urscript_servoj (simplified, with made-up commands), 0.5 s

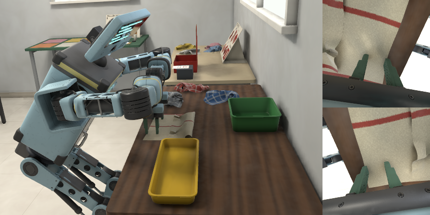R joints 136 28 -97 126 97 -82 7, 380 -76 18, 0 1 -100, 100 1 0, 36. L joints 132 31 -93 128 95 -87 6, 383 91 17, 0 0 -100, -100 1 0, 36. Torso joints 271. Base. Camera 619 -1430 645, -13 93 -35, 99 12 -6
right: servoj([2.3795, 0.4950, -1.6980, 2.2071, 1.6885, -1.4369, 0.1146])
right: rq_move(171)
left: servoj([2.3067, 0.5458, -1.6290, 2.2254, 1.6507, -1.5139, 0.0984])
left: rq_move(172)
set_torso([0.271])
set_base([0.000, 0.000, 0.0000])

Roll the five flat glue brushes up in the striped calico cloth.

right: servoj([2.3650, 0.4932, -1.7095, 2.2056, 1.6683, -1.4295, 0.1159])
left: servoj([2.2914, 0.5452, -1.6405, 2.2234, 1.6294, -1.5064, 0.0973])
